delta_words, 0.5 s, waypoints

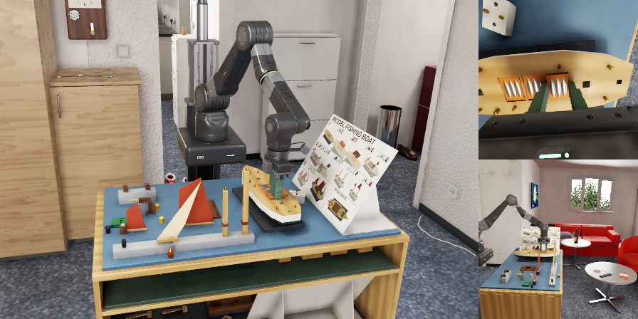R 131 610 1323, 0 100 1, 32 1 -95, 35. Base. Camera 713, 1 35 94, 100 -3 0

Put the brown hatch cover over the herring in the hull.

R up 2 tipaway 0 open 11 B500500500
